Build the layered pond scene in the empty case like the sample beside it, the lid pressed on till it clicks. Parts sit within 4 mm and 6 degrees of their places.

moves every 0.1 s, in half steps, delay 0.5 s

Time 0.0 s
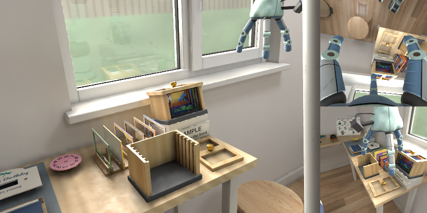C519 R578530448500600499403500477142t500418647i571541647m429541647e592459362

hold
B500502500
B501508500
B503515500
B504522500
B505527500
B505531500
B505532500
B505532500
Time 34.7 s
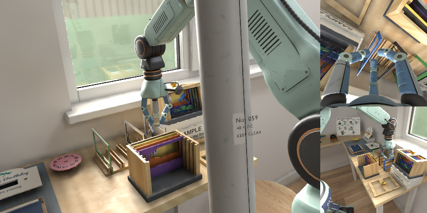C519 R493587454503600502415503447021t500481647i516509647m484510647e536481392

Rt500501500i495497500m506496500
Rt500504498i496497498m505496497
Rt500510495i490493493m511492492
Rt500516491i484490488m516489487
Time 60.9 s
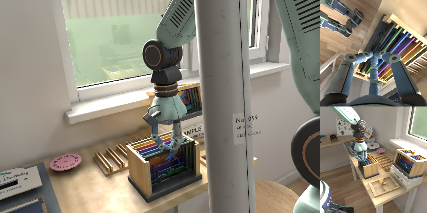C519 R504585404504600496449505586004t500488647i508506646m493506646e550462365

Ri502501501m498501501
hold
hold
R502476502t500489500i513508501m487507500
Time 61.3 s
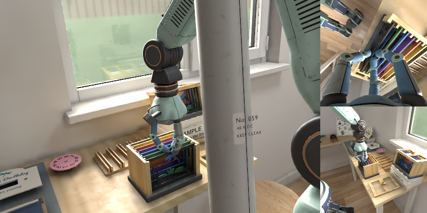C519 R504585404504600496449505586014t500484646i513507646m488507646e550462365

R508456510502500500500i514509500m485508500
R532464540i509506500m490506500
R556484571502500502500i502501500m497502500
R569496590m501500500
R572500595504500501500
R574502596m501499500
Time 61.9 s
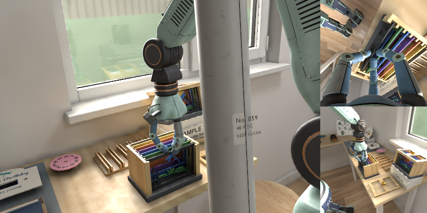C519 R504581405504600497449505586027t500479647i519511647m482511647e553461363

R574506596504500501500
R570524593504500501500
R564546583504500501500
R546568561
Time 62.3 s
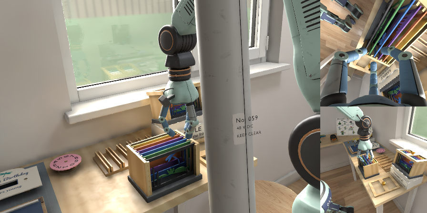C519 R516578420502600497449503586039t500473647i524514647m476514647e555462366

R528580539
R512570519
R505550505
R502530500
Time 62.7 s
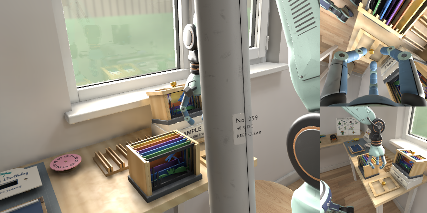C519 R532581440500600499449501586038t500473647i524514647m476513646e555466377

R500514500
hold
R500502500
hold
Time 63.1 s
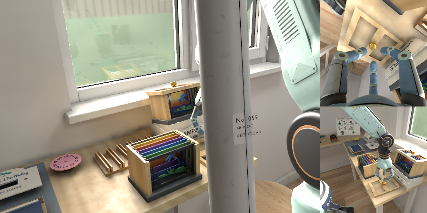C519 R537596447500600499449500586038t500473647i524514647m476513647e554472388

hold
hold
R501520496
R501538494t500505500i495497500m504498500
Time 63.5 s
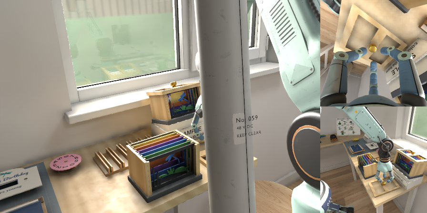C519 R537599447500600500449500586038t500473647i524514647m476513646e554473389

R501540496
R500532498t500505500i495497500m504498500
R500518500t500505500i495497500m504498500
R500508500t500505500i495497500m504498500
Rt500505500i495497500m504498500
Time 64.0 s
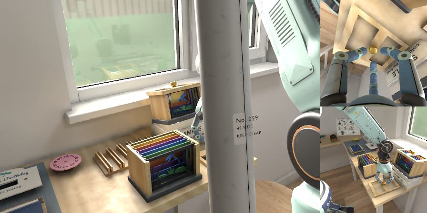C519 R538603447500600500449500586036t500474647i523513647m477513647e553475391

Rt500500499i497499500m504498500
Rt500499500i499500499m504498500
R502500500m504497500
Rt500505498i493496496m505497497
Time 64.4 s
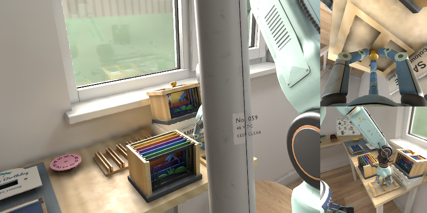C519 R538608446500600500449500586023t500481647i517509647m482510647e552477394

Rt500512495i484491492m513493492
Rt500514494i481489490m516491490
Rt500515493i479488488m518490489
R500494500
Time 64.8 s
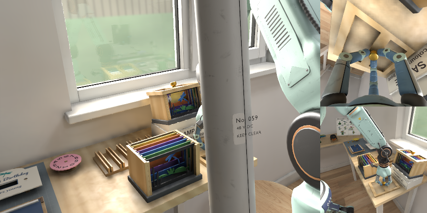C519 R538608446500600500449500586021t500481647i517510647m485509647e552477394

R500472500
R498446500
R497416497500498500500
R493394494500492500500t500516491i478487486m521490487
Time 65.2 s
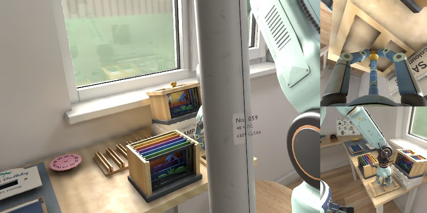C519 R538608446500600500449500586017t500483646i515509646m486507646e552477394

R483386484500478500500t500518490i476485484m523488485
R471394473500464500500t500520489i474484482m525487483
R457422464500450500500
R450452459498442500500
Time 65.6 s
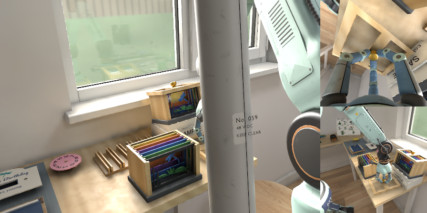C519 R537597446500600500449500586017t500483646i514509646m486507646e554472387

R446478456498438500500
R447494454498436502500
R447500454500436502500
R446500456500436500500
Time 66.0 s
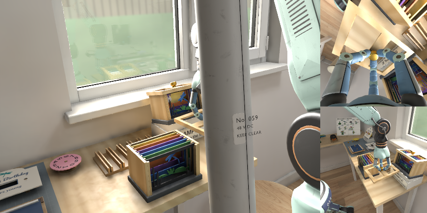C519 R531575441500600501428499570016t500483646i514509646m486507646e557464372

R446500456500436500500
R446500456498438502500
R446500454498436500500
R446500454500438500500
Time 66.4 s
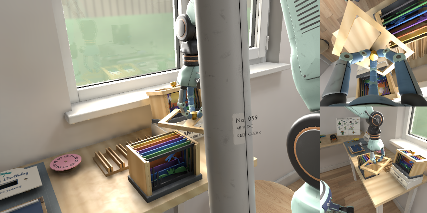C519 R520572431499600500404499529016t500483646i514509646m486507646e556462367

R452500459500444502500
R460500467498452502500
R472510478498466500500
R483518486500480500500
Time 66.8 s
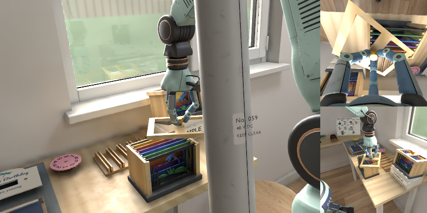C519 R508572421500600499402500481016t500483646i514509646m486507646e554461365

R493514492i473484481m525488483
R498508498500498502500
hold
R500502502
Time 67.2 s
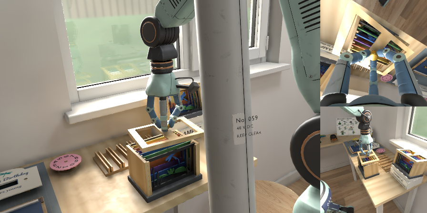C519 R499573414500600499415500448016t500483646i514509646m486507646e551462365

hold
hold
hold
R500508498498498498500
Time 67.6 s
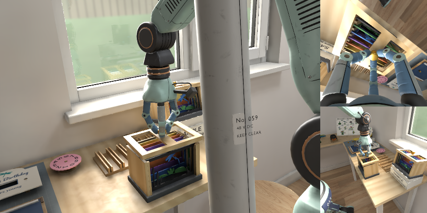C519 R498576413500600499417499444016t500483646i514509646m487507646e551462366

R498516498497496497500
R496520499498496498500
R498516500
R500514500
R502512500
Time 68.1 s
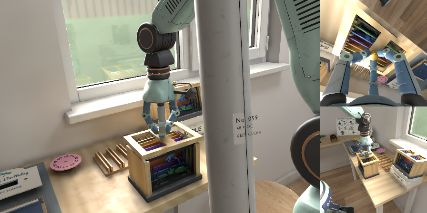C519 R498576413500600499417499444016t500483646i514509646m487507646e550462366

R500514500t499519490m525489484
R500518500
R500518500t500520489m524486483
hold
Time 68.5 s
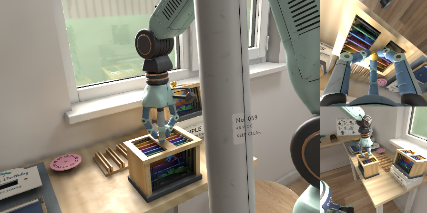C519 R498580413501600498418500443016t500483646i514509646m487507646e548464368

hold
R502510500
R502506500
R500502500
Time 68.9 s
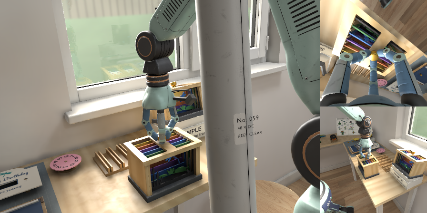C519 R498580413501600498418499443016t500484646i514509646m487507645e548464368

R500496500
hold
hold
Rt500515492i479487487m519490488
R500500500t500505498i493495497m507496497
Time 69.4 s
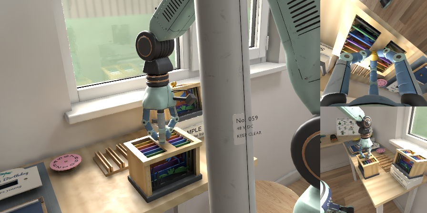C519 R498580413501600498418500443016t500484646i514509646m487507645e548464368

Rt500499500i501500500m499500500
Rt500497500i502502500m497501500
Rt500496500i504502500m496502500
Rt500483500i516509499m485510500
Rt500472500i525514499m475515500
R502496500t500472500i526515499m474516500
R502476500t500482500i517510500
R502450498
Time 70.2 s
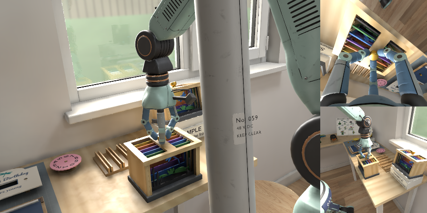C519 R498580413501600498418500443023t500480646i517510647m484509646e548464368

R508424490i503501500
R521406480
R536414465
R545430454
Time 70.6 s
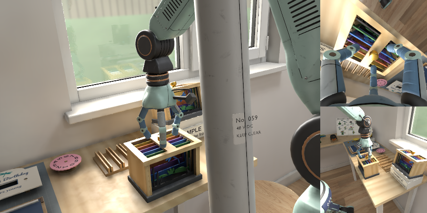C519 R498578413501600498418500443083t500450646i543525646m458524646e549463367

R539452459
R526470473
R511486486
R503496497
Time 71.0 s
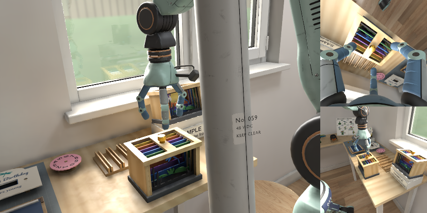C519 R502560409501600498418500443089t500447647i546526646m455526646e559458357

hold
hold
hold
hold
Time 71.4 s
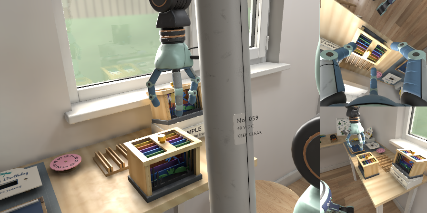C519 R508552402501600498418500443089t500447647i546526646m455526646e567457349

hold
hold
hold
hold
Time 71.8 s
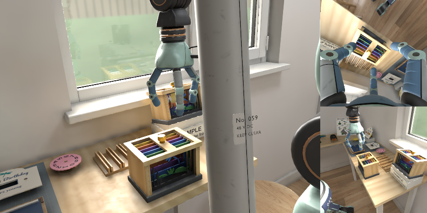C519 R508552402501600498418500443089t500447647i546526646m455526646e567457349

hold
hold
hold
hold
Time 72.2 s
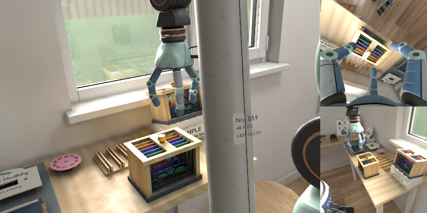C519 R508552402501600498418500443089t500447647i546526646m455526646e567457349

hold
hold
hold
hold
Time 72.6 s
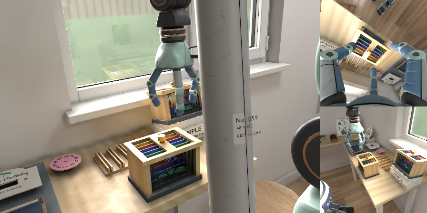C519 R508552402501600498418500443089t500447647i546526646m455526646e567457349

done
